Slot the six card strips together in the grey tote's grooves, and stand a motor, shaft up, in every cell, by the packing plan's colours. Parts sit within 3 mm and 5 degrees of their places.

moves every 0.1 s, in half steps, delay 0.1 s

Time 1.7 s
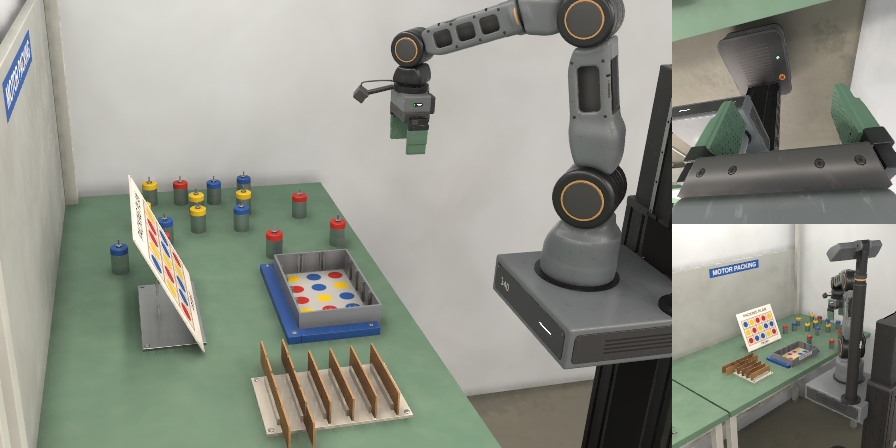C524 R541627639500600500476500597094e611555599

hold
B496500500
B486500500
B473500500
B461500501
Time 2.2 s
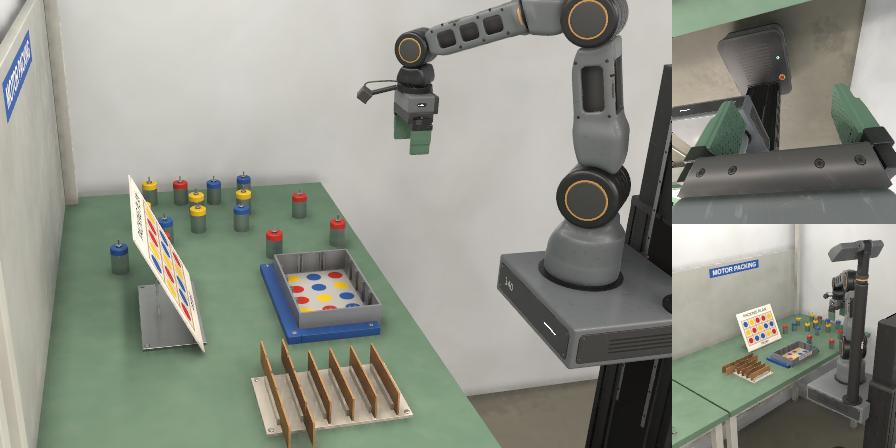C524 R544627640500600500476500597094e613555599

B451500501
B444500501
B440500501
B440500502
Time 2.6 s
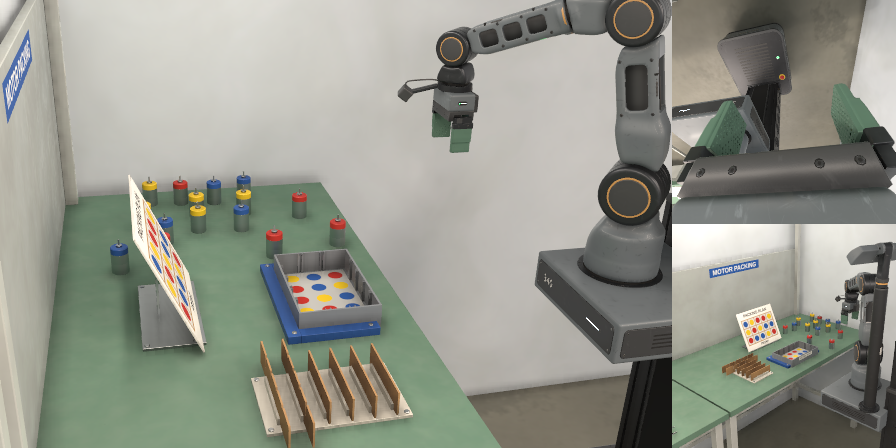C524 R563627644500600500476500597094e634555604

B441500502
B447500501
B455500501
B466500501
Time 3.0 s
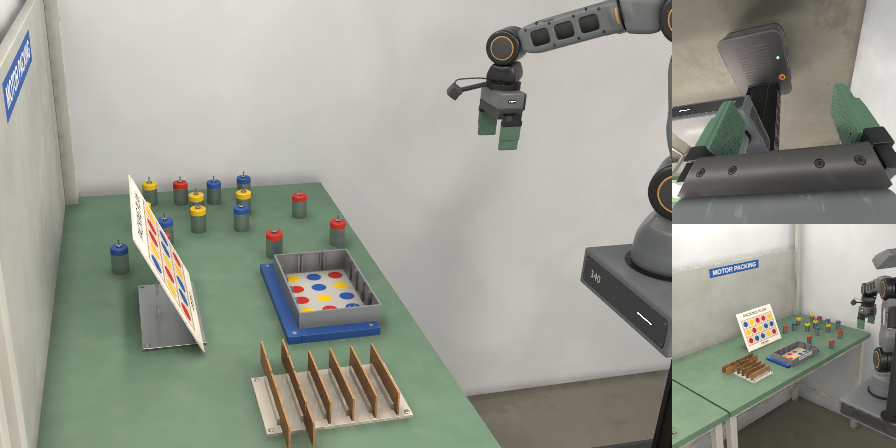C524 R591627650499600500476500597094e659555610

B478500500
hold
B501500496
B506500489
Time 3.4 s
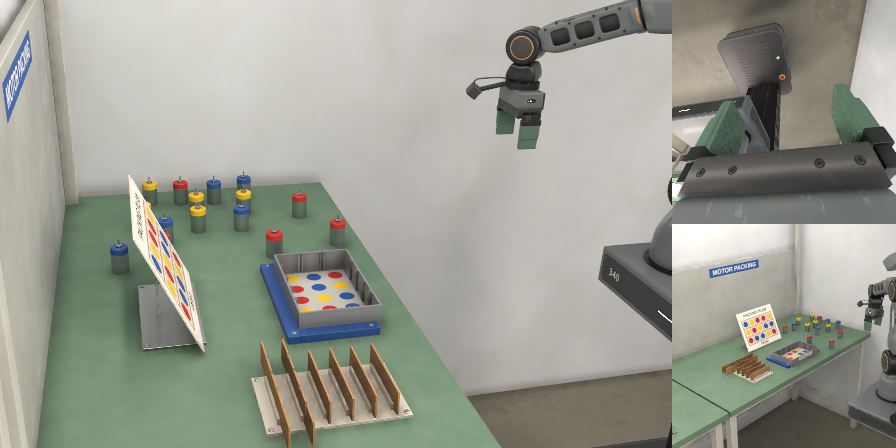C524 R598627652499600500476500597094e669555613

B509500481
B512500473
B516499466
B520499459
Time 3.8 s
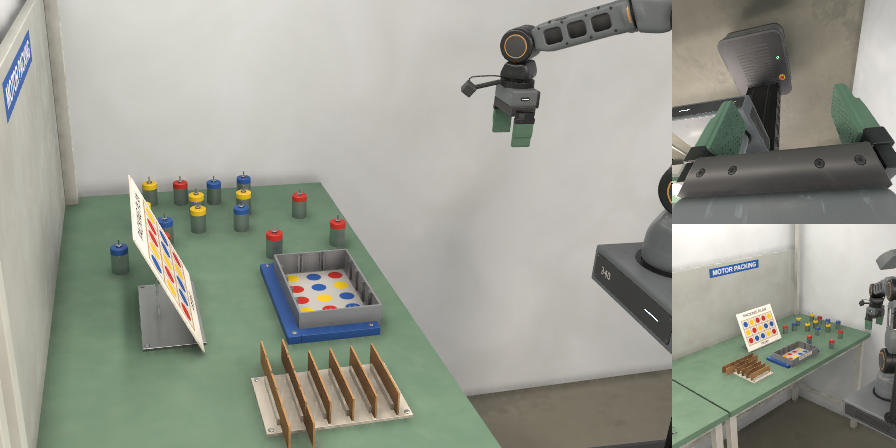C524 R597627657500600500482500598094e665555613

R499500503 B523499455
B525499450
B528498443
B531498437
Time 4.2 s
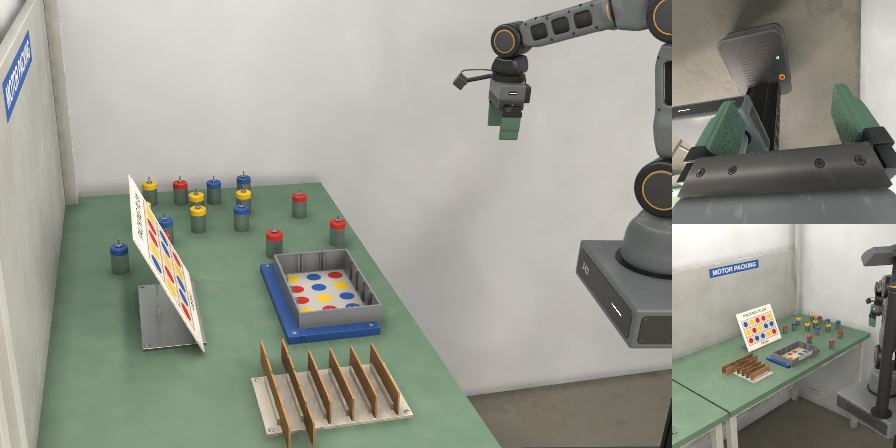C524 R594627669500600500497500600094e656555615

B533498434
B534498430
B536497426
B538497423
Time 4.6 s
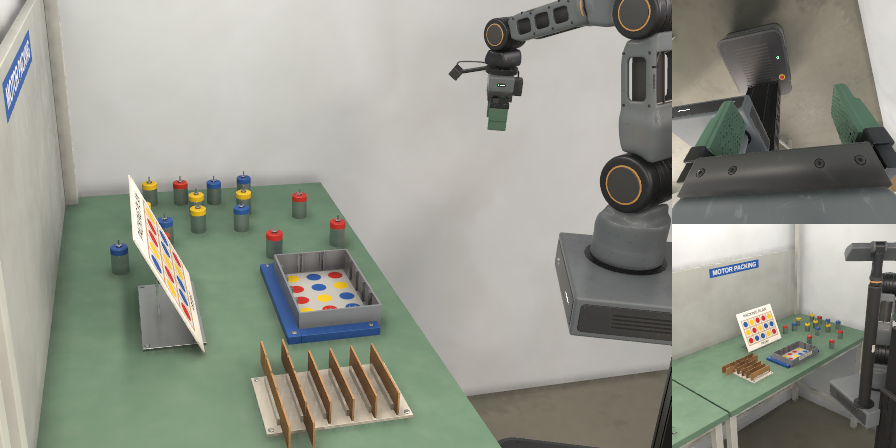C524 R594627687500600500518500598094e644555621

B539497422
B539497421
R503500501 B540497419
B540496419
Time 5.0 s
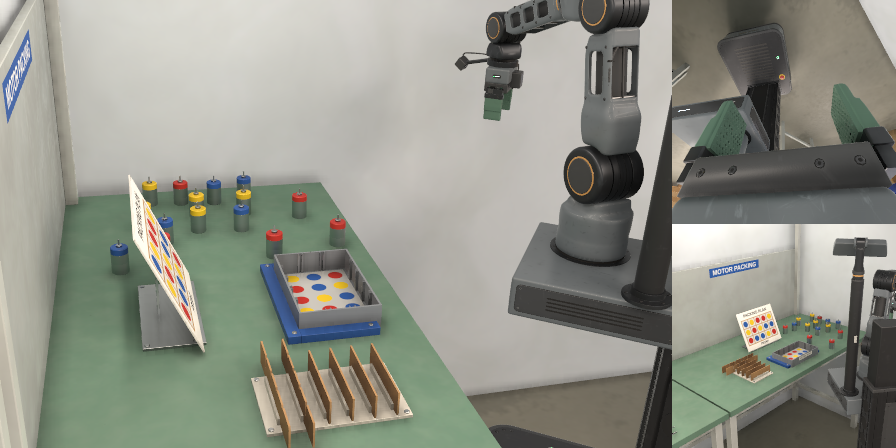C524 R598627704500600500539500592094e630555630

B540496419
B539497422
B538497426
B537497425
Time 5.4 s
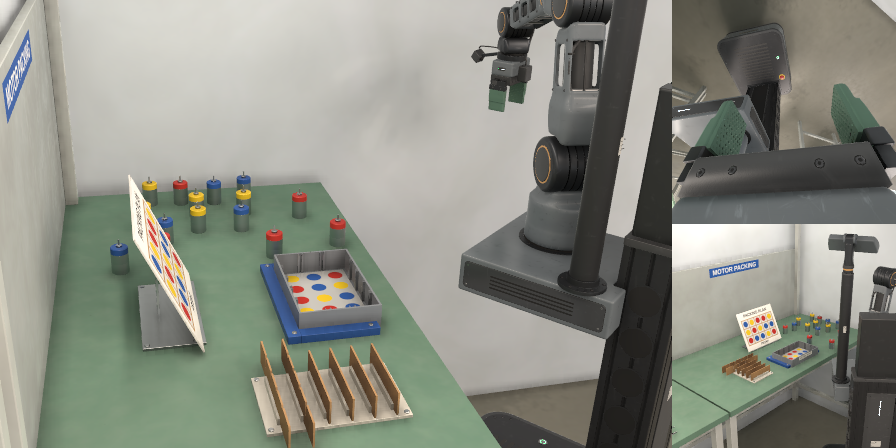C524 R608627725500600500563500578094e620555643

R500500500 B535497428
B533497433
B532497437
B529498442
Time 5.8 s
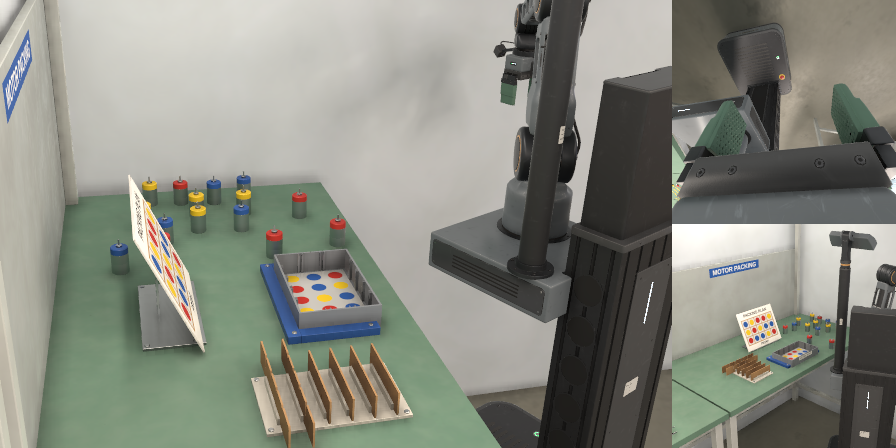C524 R619627737500600500577500564094e613555657

B526498449
B523498454
B521498459
R498500501 B517498466
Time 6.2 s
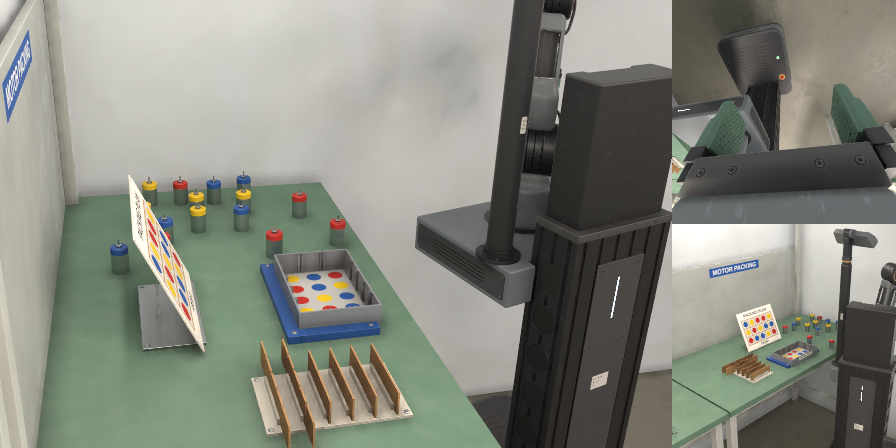C524 R630627747500600500587500548094e610555668

B514499473
B510499479
B506499485
R499500498 B503499492
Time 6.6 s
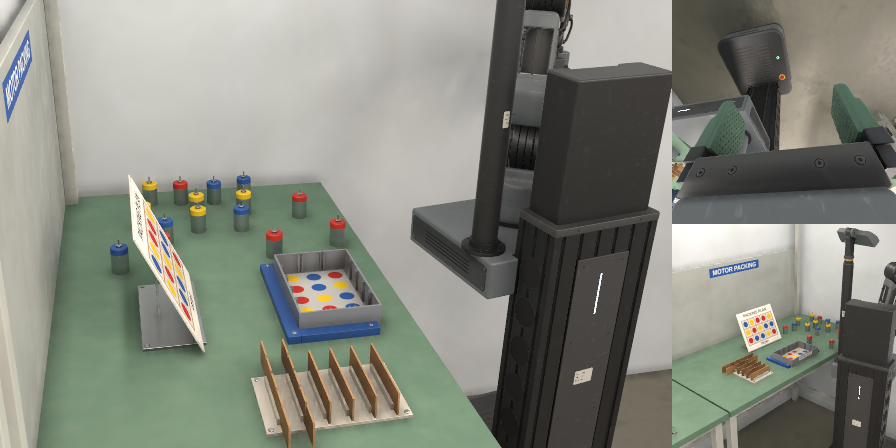C524 R635627751500600500591500542094e609555674

B501499499
B501499505
B501499512
B502499519
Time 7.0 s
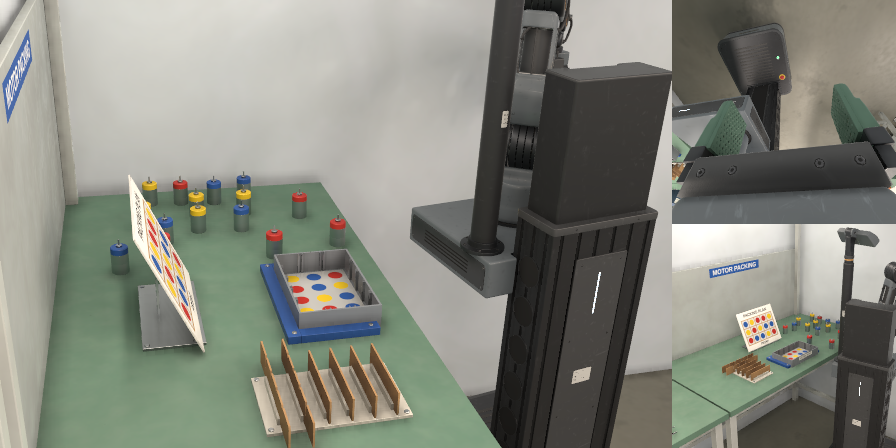C524 R634627751500600500591500542094e609555675

B504499526
R498500501 B505499532
B505499539
B506499545
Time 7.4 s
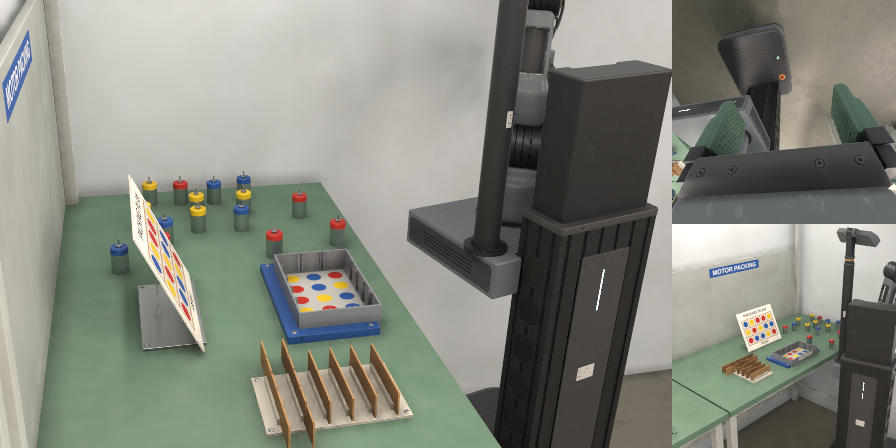C524 R625627755500600500587500549094e607555676

B507499550
B508499556
B508499562
B509499567
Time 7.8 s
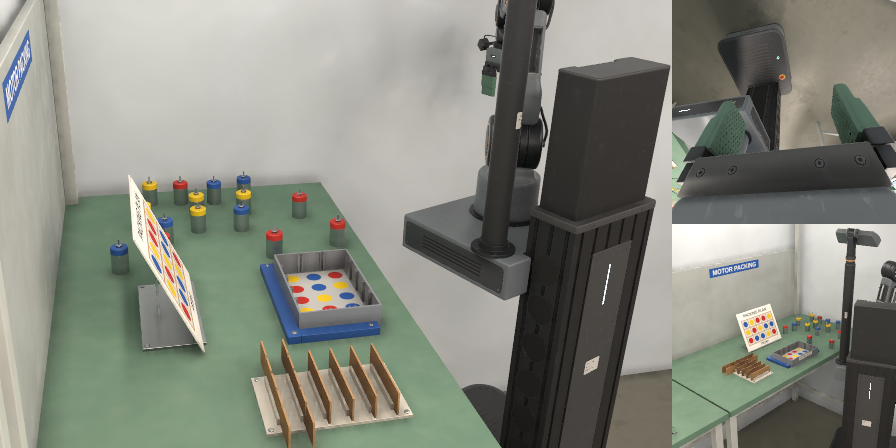C524 R608627758500600500579500562094e602555677

R498500501 B510500571
B510500575
B511500580
B511500582
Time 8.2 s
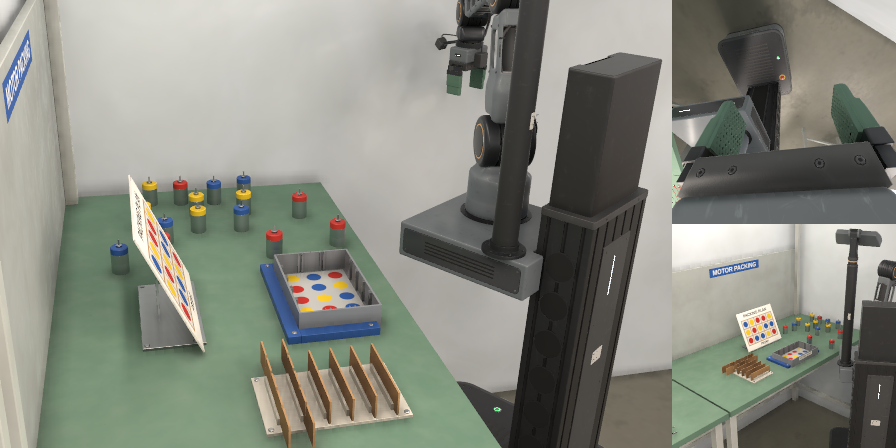C524 R584627758500600500564500577094e595555678

B512500585
B512500587
B512500589
R499500498 B512500591
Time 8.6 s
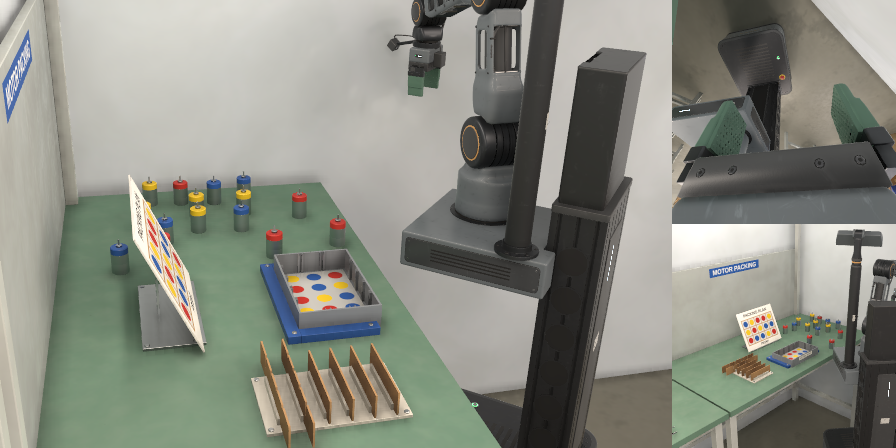C524 R556627753500600500544500590094e586555678

B513500591
B513500591
B513500591
B513500591
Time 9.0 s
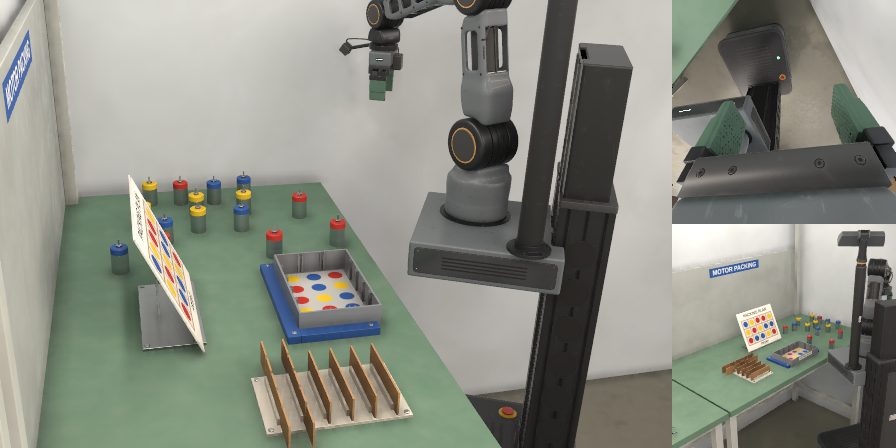C524 R532627741500600500523500597094e577555674

B513500590
B512500588
B512500585
B512500582
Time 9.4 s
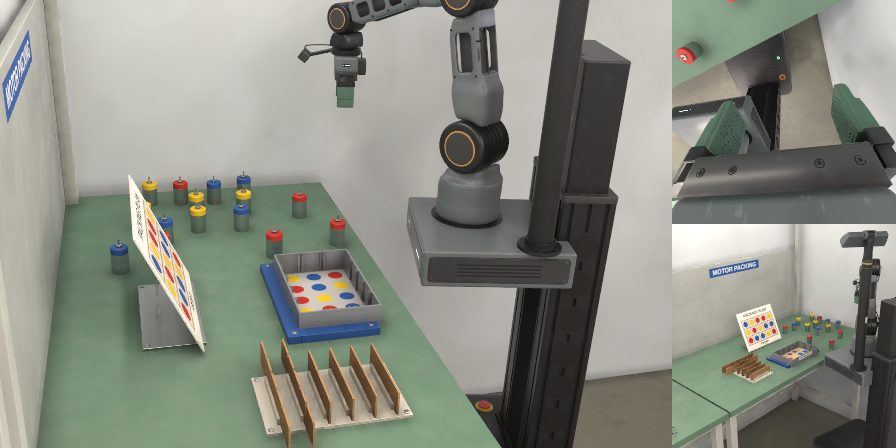C524 R509627723500600500498500600094e570555669

B511500579
B511500574
B510500570
R498500501 B509500565
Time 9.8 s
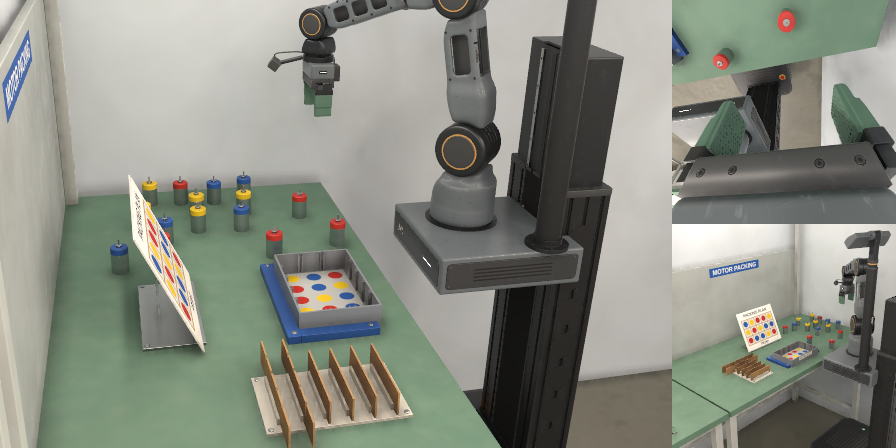C524 R492627699500600500473500596094e564555663

B509500560
B509500554
R500500500 B507499549
B506499543
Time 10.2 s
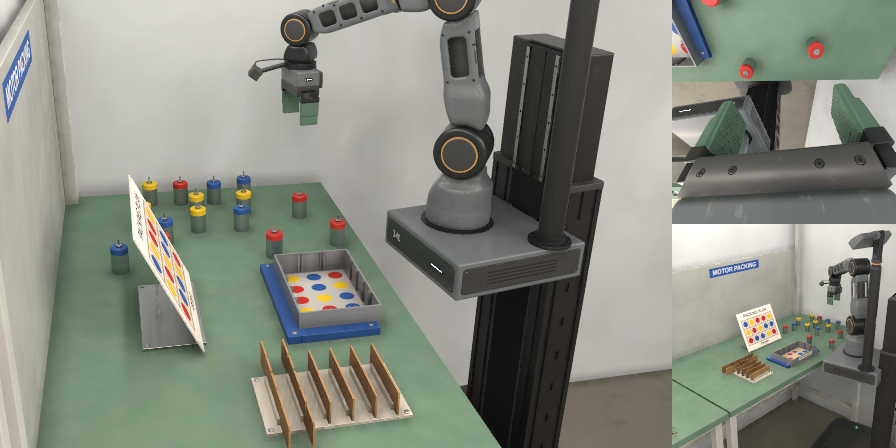C524 R484627681500600500457500590094e561555657

B505499536
R498500501 B505499530
B504499524
R501500502 B503499518
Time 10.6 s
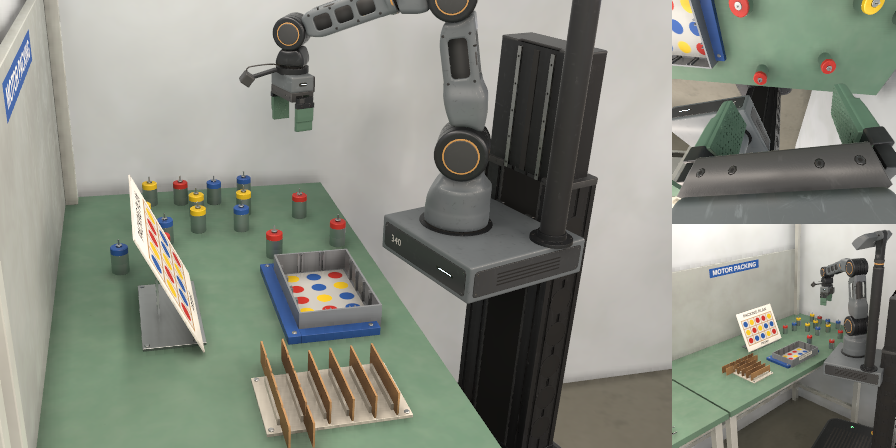C524 R480627670500600500448500585094e560555654

B502499511
hold
hold
hold
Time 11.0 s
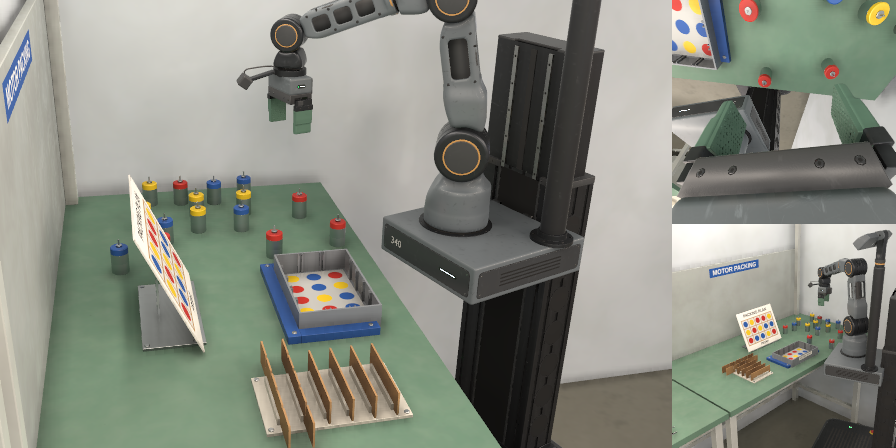C524 R480627666500600500445500584094e559555652

R499508474500494500460 B500500500
R499518445500488500460
R500524421500482500460
R501528408500476500500
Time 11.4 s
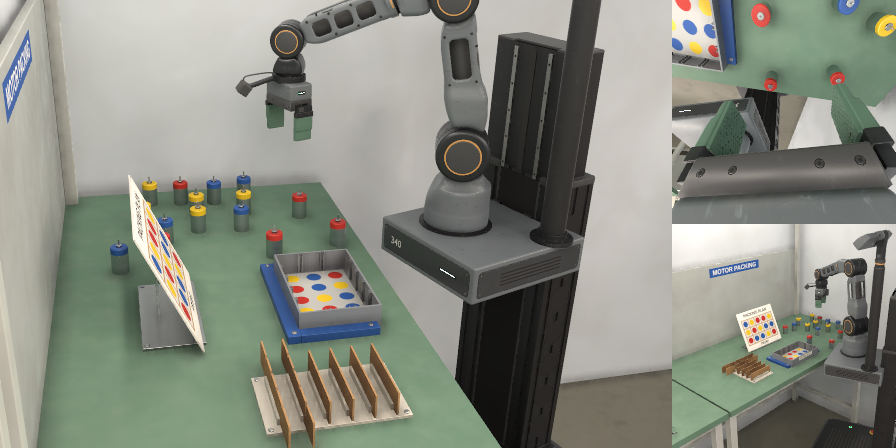C524 R480630658500600500440500580094e559554652

R499530402500474500500
R500532399500476500460
R501532401498476501460
R499532402497474499460
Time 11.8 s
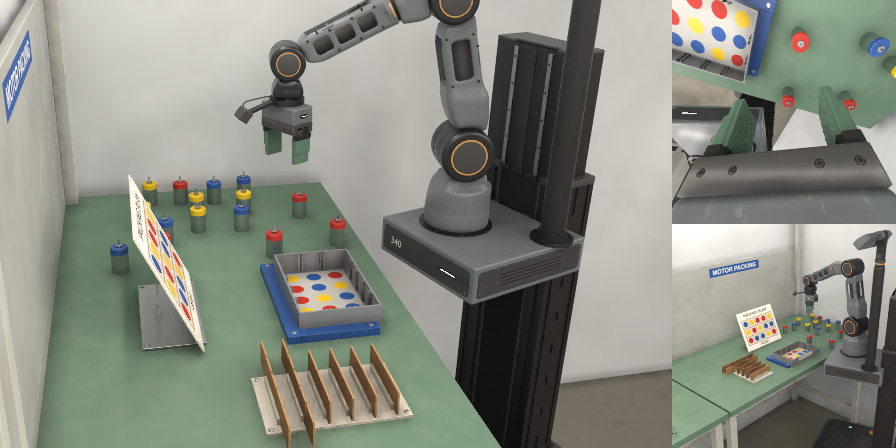C524 R480637637500600501426499568064e557555649

R499530402499474498460
R498532400500476500467
R501532401498476501500
R501532401497474499500
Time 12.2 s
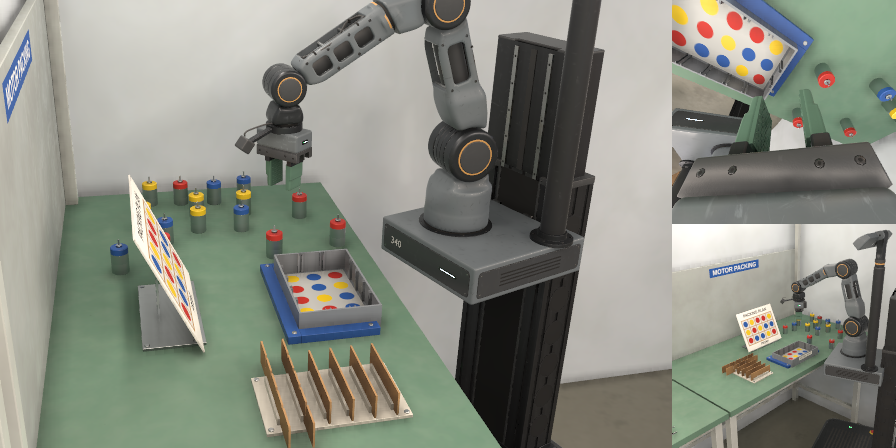C524 R480642618500600501416499554033e551556643

R499532402497474499500
R499532402500474500500
R498532400500474500500
R498532400498476501500
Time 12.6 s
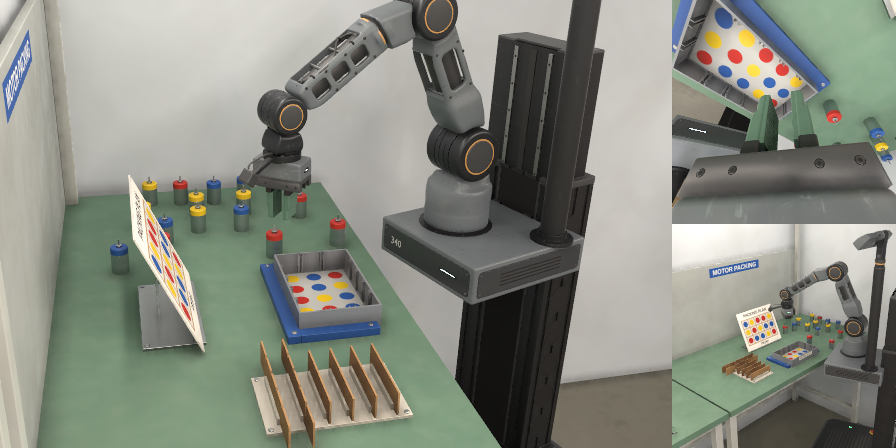C524 R480649596500600501407500537018e544560634

R499532402498476501500
R499530402499474498500
R499532402499474498500
R499534402498476501500
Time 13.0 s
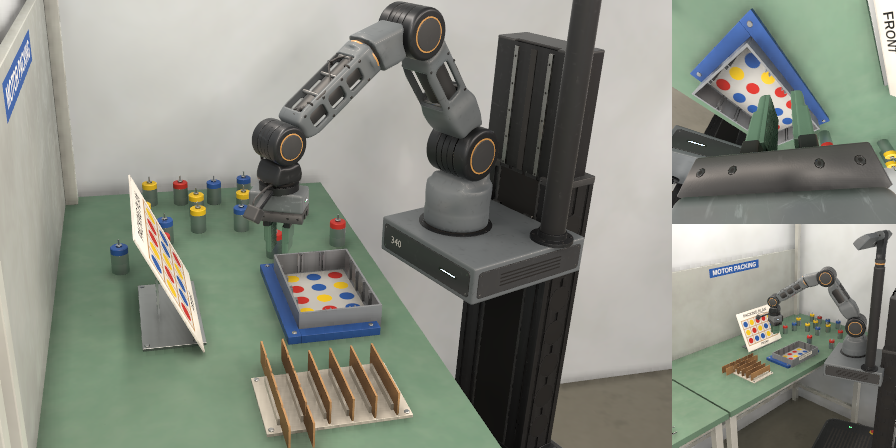C524 R481657572501600501401500516018e537567622

R499532402498476501500
R498532403500474500500
R497532401500474500500
R499532402498474501500
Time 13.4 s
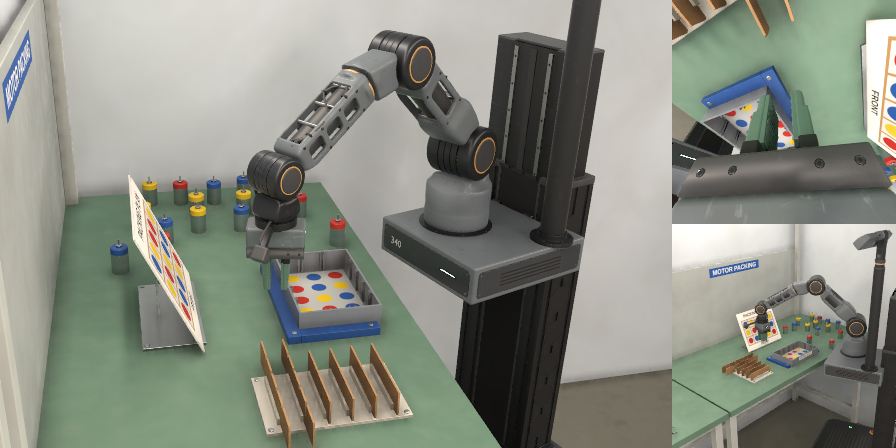C524 R481664550500600501400500497018e532578609

R499532402497476499500
R498532407497476499500
R498528422498480501500
R498520443500486500500
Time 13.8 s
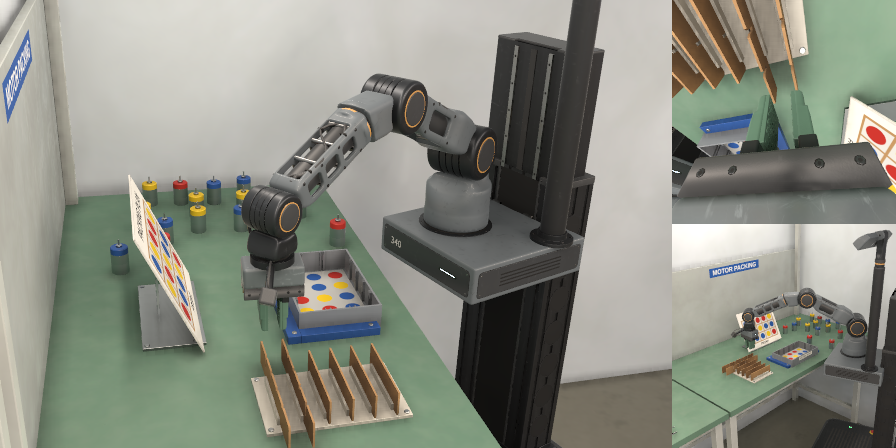C524 R481670529500600500402500478018e529595595

R499512469
hold
R500500500498500501500
hold
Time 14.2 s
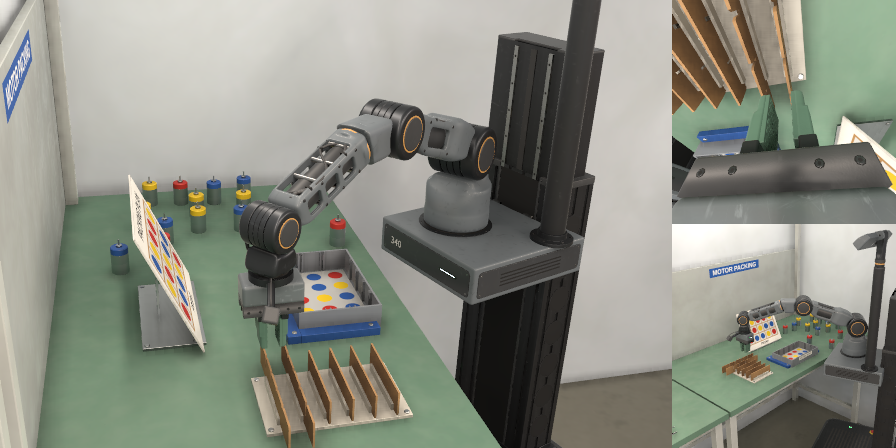C524 R481673523500600500403501474018e528605590

hold
R497512495
R495524489
R497540488498500501500
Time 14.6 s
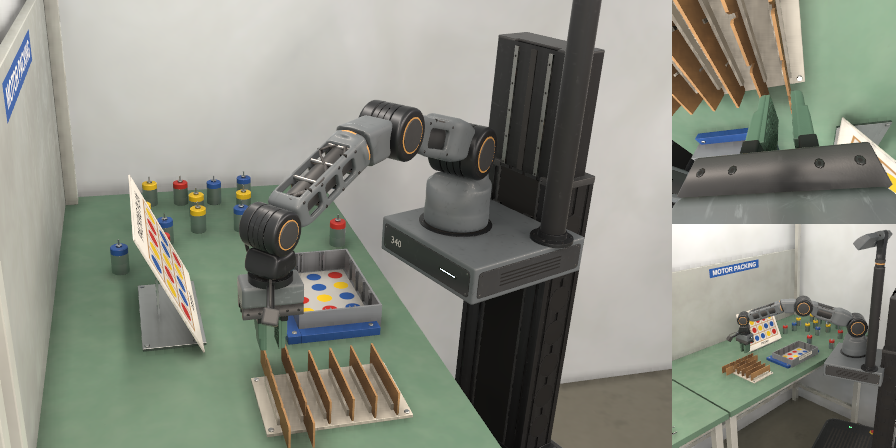C524 R480673523500600500403500474018e528605590

R498548494
R499544498
R499532498
R500518500
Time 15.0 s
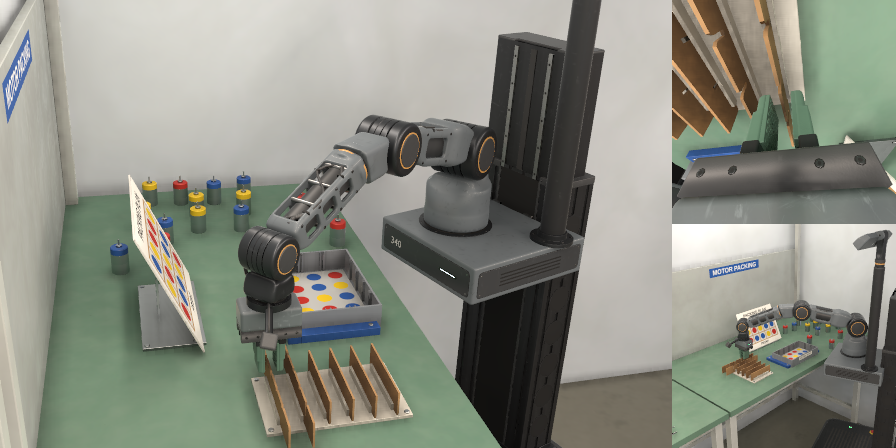C524 R480684521500600499403499474018e527612588

hold
hold
R500500500498502501482
hold
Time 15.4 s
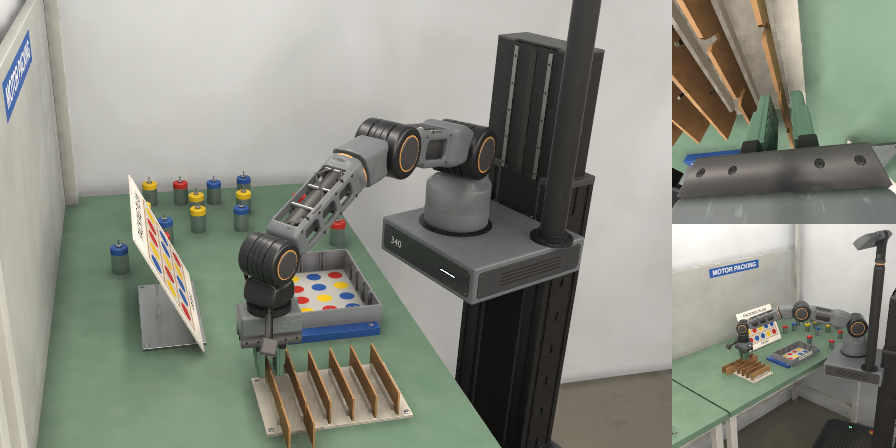C524 R480685521499600499403499474018e527613588

R500498500500500500500
R500498500
hold
hold
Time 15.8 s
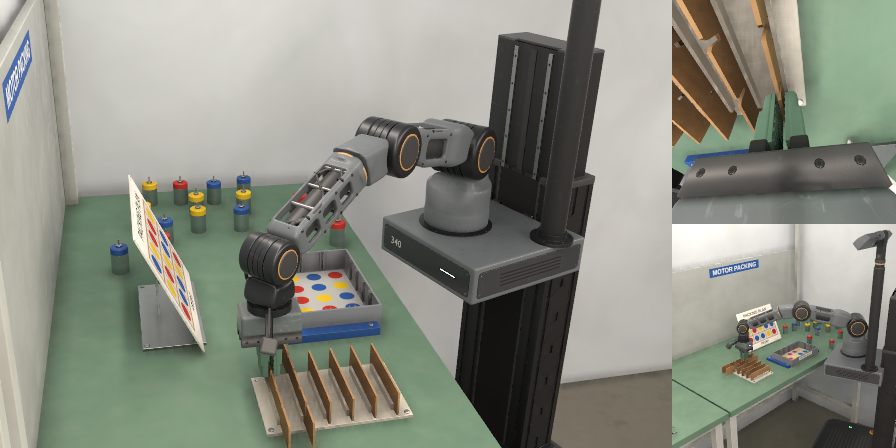C524 R480685521499600499403499475003e527612588

hold
hold
R500474500
R498446501
R499432506
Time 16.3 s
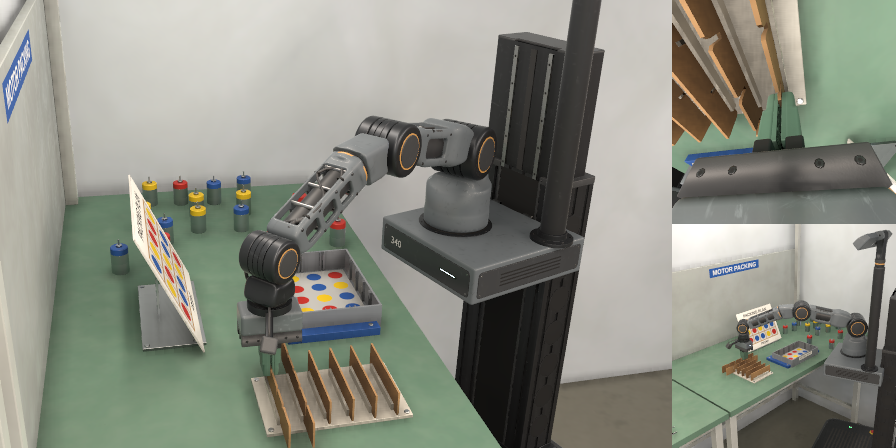C524 R480683521499600499403499475001e527611588

R503434515
R506448542503500501500
R510464573
R513482595
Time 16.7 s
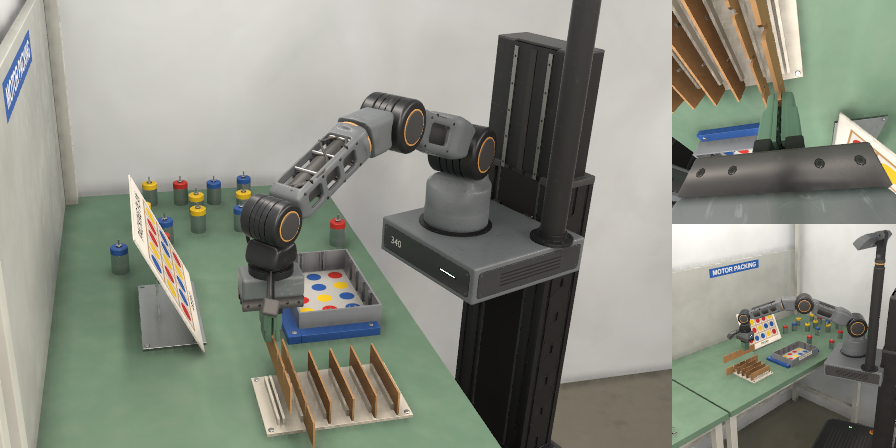C524 R481669526499600499403499475001e529599592

R513494602502500499500
R516498603504500499500
R516498603
R515498605
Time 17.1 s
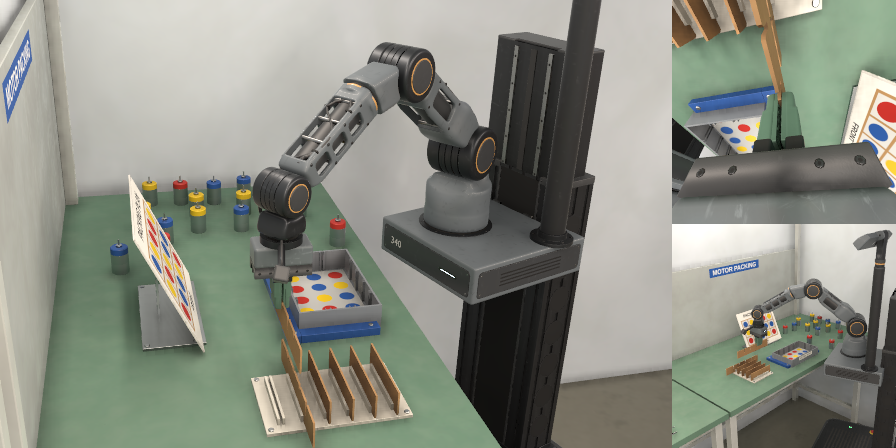C524 R483667544499600500403499475001e532581605

R514498604503500501500
R514500604
R516500603504500499500
R514498604
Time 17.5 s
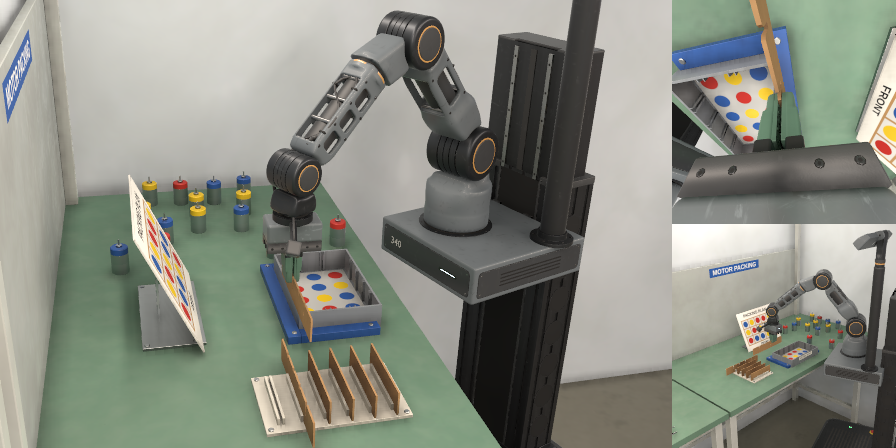C524 R487667570498600501403498475001e537569618

R514498604503498501500
R514498604
R513498599503500501500
R511498582
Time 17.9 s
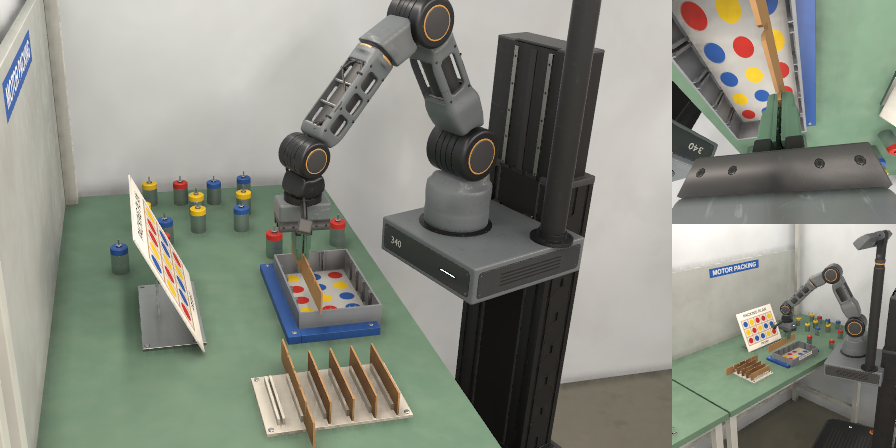C524 R490667593498600503403498474001e542562629

R508500559
R505500533
R501500509502500499500
hold
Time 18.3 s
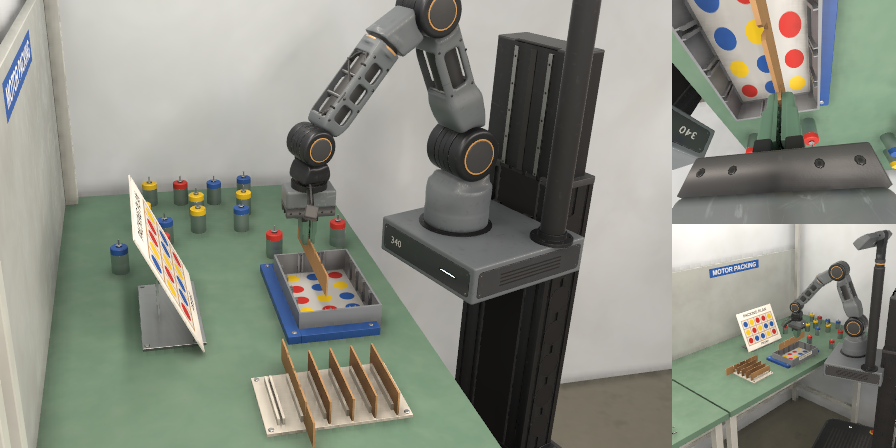C524 R492667607497600504403498474001e546559636

hold
R500508500502500499500
R503518501
R504522499502502499500
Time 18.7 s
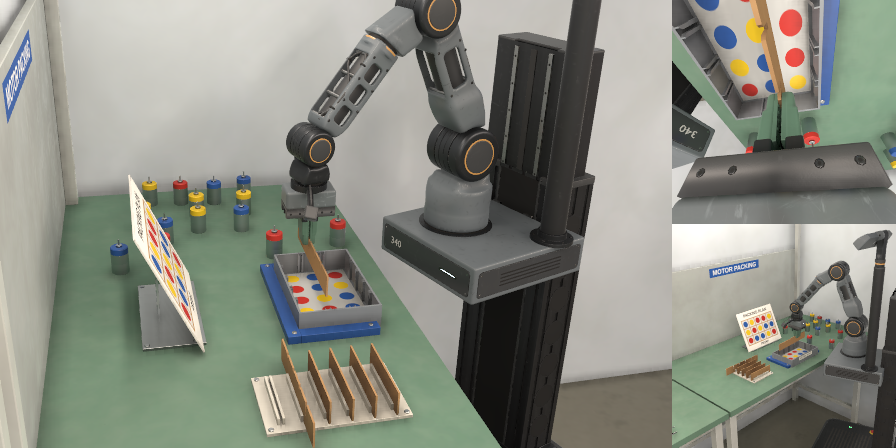C524 R492667607498600505403499474001e545560635

R504520499502502499500
R502516499
R500514500
R500512500
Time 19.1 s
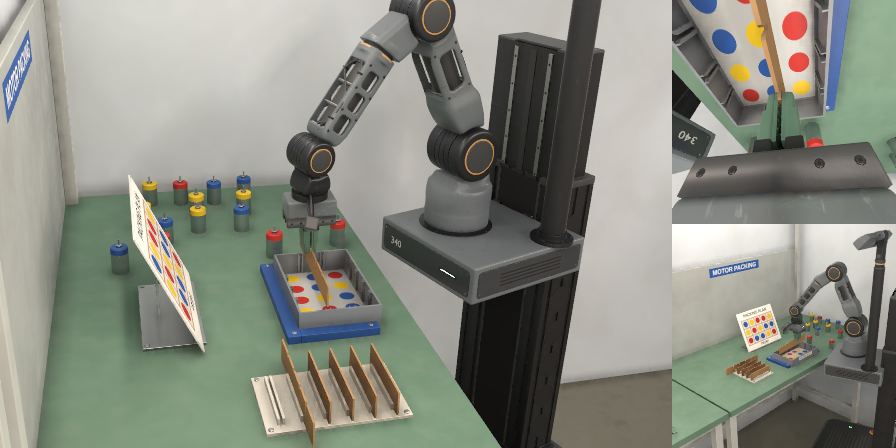C524 R493672607499600506403501475001e542561633

R500514500
R501512497
R501508494499500498500
R502510496496500498500
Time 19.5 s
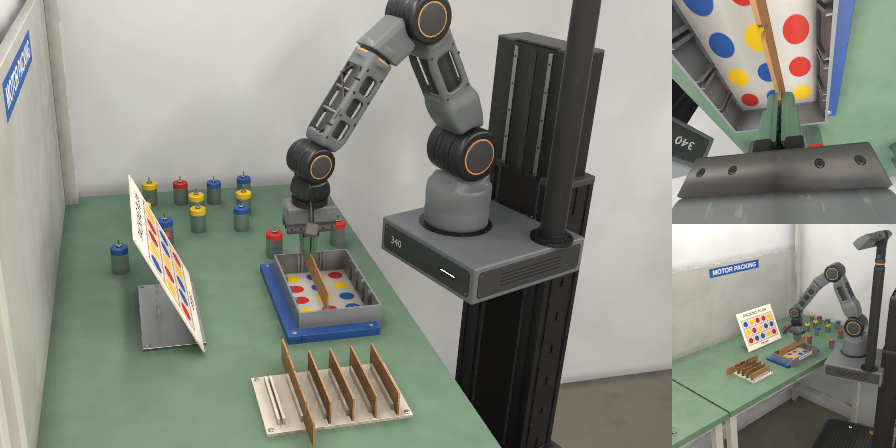C524 R493675607499600506403501475001e540562632

R501516497494500499500
R500524500494500499500
R500530500494500499500
R500534500
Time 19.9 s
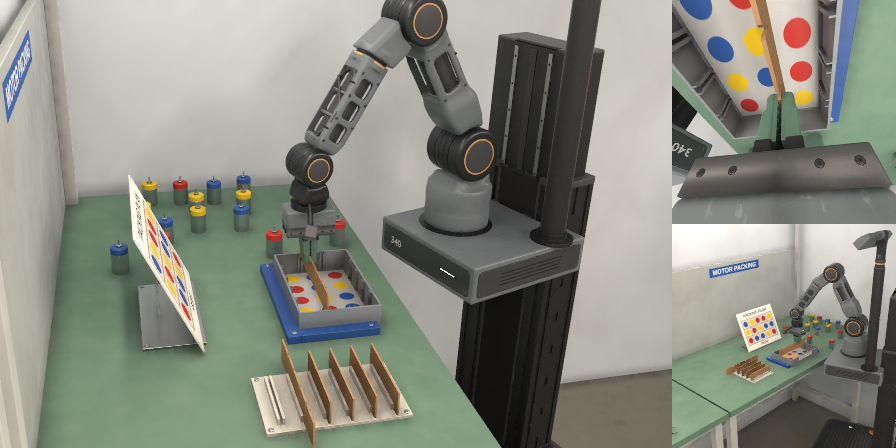C524 R493678607501600502403501475001e538563632

R500536500
R500530500
R502522499500500500516
R502512499
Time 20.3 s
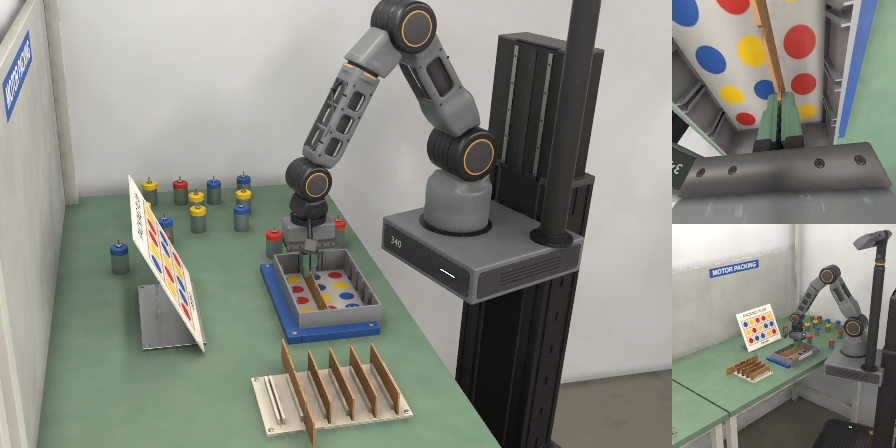C524 R492685607501600500403501475001e533566630

hold
hold
hold
hold
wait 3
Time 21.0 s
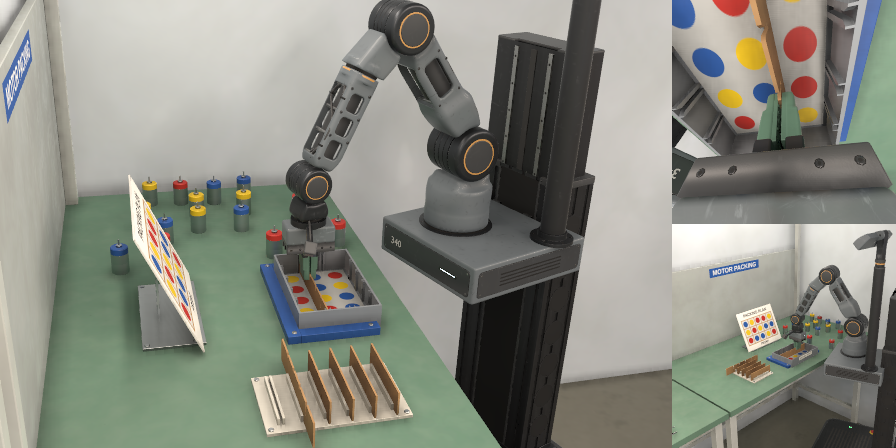C524 R493686607501600500403501475003e533567630

hold
hold
hold
R500472500
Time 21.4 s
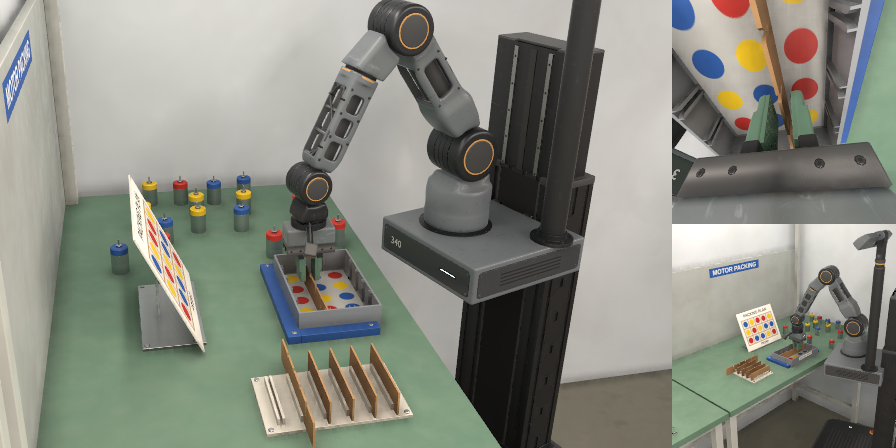C524 R493687607501600500403501475017e532567629

R499448496
R499442474
R497450449
R497468423
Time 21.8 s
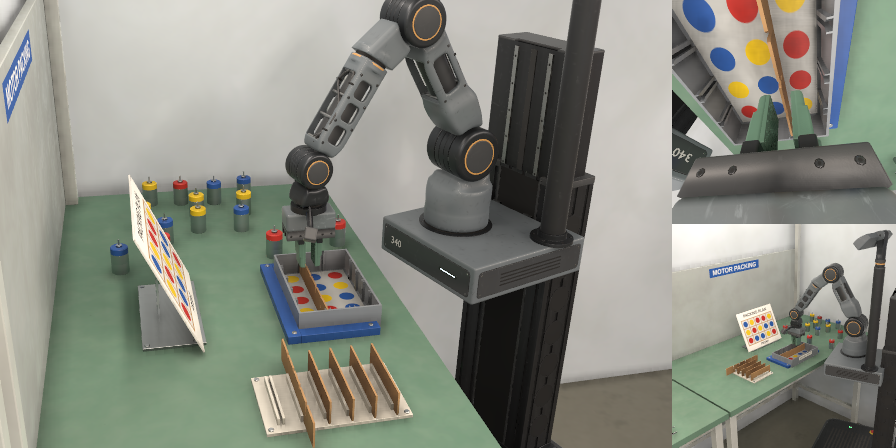C524 R493678605501600500403501475017e538563631

R496484407
R496496397500500500500
R497500398
R497500398498500501500
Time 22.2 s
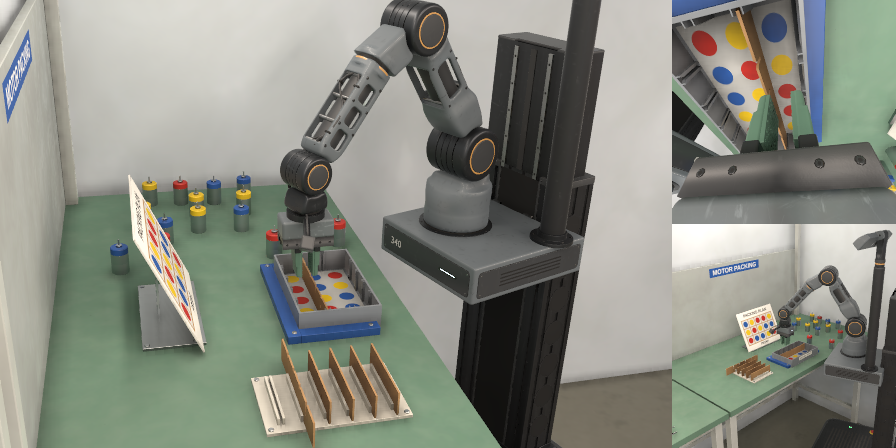C524 R492673582501600501403501475017e538566624

R496502397
R496502397
R496502397
R497502398498500501500
